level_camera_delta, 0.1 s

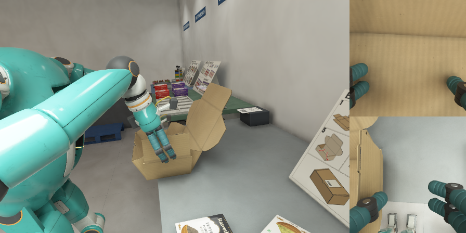R -44 241 492, 31 93 23, 20 17 -97, 47, tips 0 -32 146, 12 32 147, -12 32 147. L -67 375 775, 37 92 10, 15 4 -99, 92, tips 0 55 146, 12 -54 147, -12 -54 147. Base. Camera 1197, -3 29 96, 100 9 0

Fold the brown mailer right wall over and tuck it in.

R528506549498490509501t500500500i500500500m500500500 L498510502499500501497t500499500i500500500m500504501 B500500500
